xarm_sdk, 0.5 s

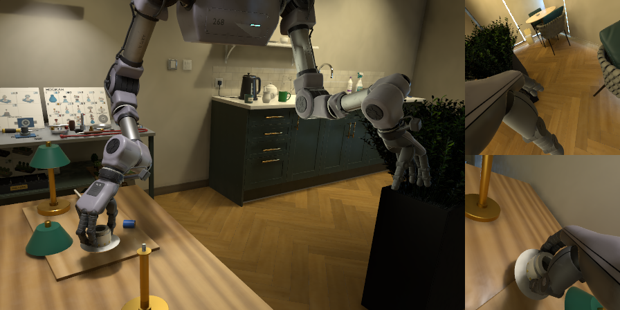R 234 -427 847, 0 0 -100, 64 -77 0, 43, tips 15 17 124, 23 75 125, 5 76 125, -12 42 57, -28 39 51. L 534 282 1016, 19 -4 -98, 8 -100 5, 96, tips 15 12 123, 26 -105 124, 5 -106 125, -16 -106 122, -40 -102 103. Base. Camera 1093 -501 1303, -86 43 -27, 43 90 5
right.set_servo_cartesian([234.3, -427.1, 846.7, -179.9, -0.3, 40.1])
right.set_gripper_position(383)
right.move_thumb(14.9, 17.2, 124.4)
right.move_index(23.0, 74.8, 125.3)
right.move_middle(5.0, 76.2, 125.2)
right.move_ring(-11.6, 41.7, 56.6)
right.move_little(-27.5, 39.0, 51.2)
left.set_servo_cartesian([534.4, 281.9, 1016.5, 176.9, -10.5, 5.3])
left.set_gripper_position(850)
left.move_thumb(15.0, 12.0, 123.1)
left.move_index(25.9, -105.4, 124.4)
left.move_middle(5.0, -106.2, 125.3)
left.move_ring(-16.1, -106.4, 121.7)
left.move_little(-39.7, -102.0, 103.2)
base.move(0.0, 0.0, 0.0)

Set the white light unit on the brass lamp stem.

right.set_servo_cartesian([249.6, -423.8, 864.8, -179.9, 0.0, 52.4])
right.set_gripper_position(255)
right.move_thumb(17.2, 39.1, 119.5)
right.move_index(22.1, 64.4, 124.0)
right.move_middle(5.0, 64.7, 122.2)
right.move_ring(-11.6, 42.2, 56.1)
right.move_little(-27.3, 39.2, 50.9)
left.set_servo_cartesian([534.4, 281.7, 1016.4, 176.9, -10.6, 5.3])
base.move(0.0, 0.2, 0.0)
